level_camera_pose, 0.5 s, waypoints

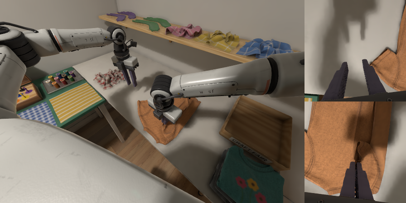R 63 447 257, 13 98 16, 73 2 -68, 3. L -122 396 486, 10 99 3, 89 -7 -46, 35. Base. Head 24 49. Camera 1281, 0 76 65, 100 0 0
R516612314513598516573502432003 L469599371510599503589493454035 B500500500 E500500

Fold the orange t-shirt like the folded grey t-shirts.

R516612314513598516573502432000 L469602365511599502590492456035 E499500
